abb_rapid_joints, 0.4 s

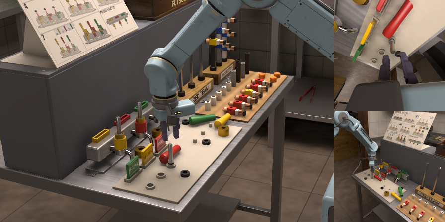R joints -11 47 -4 91 -10 48 35, 621 83 105, 0 -1 -100, -65 -76 1, 22. Torso joints 575. Base. Camera 8 1260 741, 42 -82 -39, -89 -44 -4
MoveAbsJ [-10.9,47.2,-3.5,91.5,-9.8,48.1,34.5], vmax, fine, tool0;
g_MoveTo 21.7;
Set_torso [575.4];
Set_base [0.0,0.0,0.0];

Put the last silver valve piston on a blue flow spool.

MoveAbsJ [-10.8,47.8,-3.4,91.4,-9.6,47.6,34.6], vmax, fine, tool0;
Set_base [0.0,-0.2,0.0];
